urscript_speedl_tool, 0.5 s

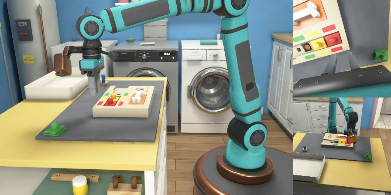R -192 285 986, 0 100 1, -17 1 -99, 34. Camera 385, -1 30 95, 100 3 0

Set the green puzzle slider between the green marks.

speedl(in_tool([-0.098, 0.205, 0.005, -0.01, -0.01, 0.13]), a=5)
rq_move(176)
